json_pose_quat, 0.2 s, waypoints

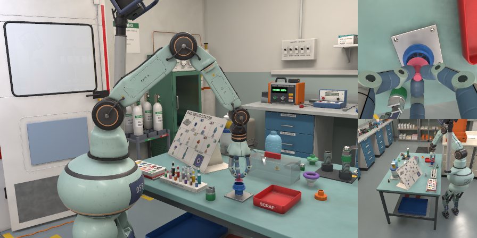R 474 152 878, 1 4 -100, 25 -97 -4, 7, tips 0 -12 146, 10 6 145, -9 5 146. Base. Camera 513 -1104 1342, -22 96 -18, 98 22 -3
{"arm": {"position": [0.474, 0.152, 0.878], "rotation": [0.021, -0.992, -0.125, -0.005], "gripper": 0.007, "thumb": [0.000, -0.012, 0.146], "index": [0.010, 0.006, 0.145], "middle": [-0.009, 0.005, 0.146]}, "base": [0.000, 0.000, 0.000]}

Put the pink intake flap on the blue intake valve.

{"arm": {"position": [0.474, 0.152, 0.870], "rotation": [0.020, -0.992, -0.126, -0.007], "gripper": 0.000, "thumb": [0.000, -0.004, 0.141], "index": [0.000, 0.000, 0.140], "middle": [0.002, -0.001, 0.139]}}
